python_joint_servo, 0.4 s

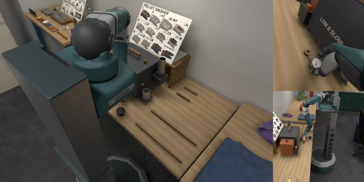R joints -33 97 102 -56 8, 359 220 775, -4 8 -100, 89 45 0, 36, tips 15 20 124, 22 70 126, 4 71 125. Torso joints 923. Base. Camera -205 -395 1658, 54 47 -70, 66 -75 1
arm.servo_j([-0.580, 1.691, 1.777, -0.978, 0.144])
arm.gripper.move(0.036)
arm.move_thumb(0.015, 0.020, 0.124)
arm.move_index(0.022, 0.070, 0.126)
arm.move_middle(0.004, 0.071, 0.125)
torso.move(0.923)
base.move(0.000, 0.000, 0.000)

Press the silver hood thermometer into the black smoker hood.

arm.servo_j([-0.581, 1.614, 1.868, -0.991, 0.145])
arm.gripper.move(0.021)
arm.move_thumb(0.016, 0.030, 0.122)
arm.move_index(0.021, 0.062, 0.123)
arm.move_middle(0.004, 0.068, 0.124)
